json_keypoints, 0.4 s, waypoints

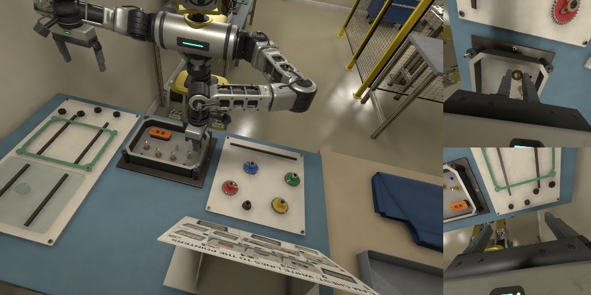R 282 -319 257, 0 -5 -100, -5 -100 5, 110. L 399 91 97, -1 0 -100, 100 -8 -1, 22. Base. Camera 873 196 692, -63 -3 -77, -17 98 11
{"right": {"points": [282.1, -313.7, 376.7, 284.8, -254.6, 253.8, 278.6, -384.3, 260.0]}, "left": {"points": [399.3, 91.1, 217.5, 419.6, 89.9, 97.3, 377.7, 93.1, 97.6]}, "base": [0.0, 0.0, 0.000]}

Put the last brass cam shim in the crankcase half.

{"right": {"points": [281.8, -313.5, 377.2, 284.6, -254.3, 254.3, 278.4, -384.0, 260.4]}, "left": {"points": [407.4, 62.6, 197.5, 427.8, 60.6, 77.5, 387.0, 63.8, 77.5]}}
